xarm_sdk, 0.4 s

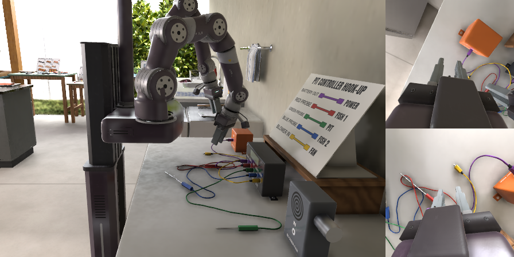R 299 61 91, -29 23 -93, 62 78 0, 30. L 324 285 169, 28 9 -96, 35 -94 1, 30. Base. Camera 122 -1071 444, 6 96 -26, 100 -6 3
right.set_servo_cartesian([299.1, 61.4, 91.1, -179.7, -21.7, 141.3])
right.set_gripper_position(271)
left.set_servo_cartesian([324.1, 284.9, 169.2, 179.4, -16.9, 20.5])
left.set_gripper_position(273)
base.move(0.0, 0.0, 0.0)

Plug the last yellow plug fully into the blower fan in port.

right.set_servo_cartesian([296.6, 120.9, 76.9, -180.3, -22.6, 163.0])
left.set_servo_cartesian([321.9, 326.6, 174.9, 179.7, -17.2, 21.9])
base.move(0.2, 0.0, 0.0)
